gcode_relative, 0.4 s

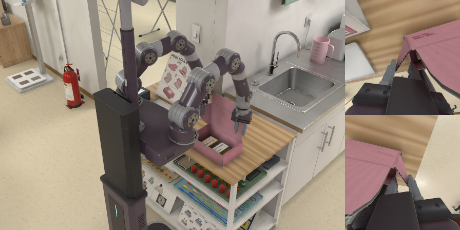R 467 -196 188, 0 0 -100, 40 -92 0, 30. L 463 83 182, 2 0 -100, -45 -89 -1, 36. Base. Camera -870 -1142 1393, 56 61 -57, 73 -68 -1

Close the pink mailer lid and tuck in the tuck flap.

T1 G91 G1 X10.1 Y23.3 Z79.1 A1.1 B-3.0 C-3.7 S17.2
T2 G91 G1 X-2.6 Y34.1 Z42.9 A-11.4 B0.3 C0.6 S64.3
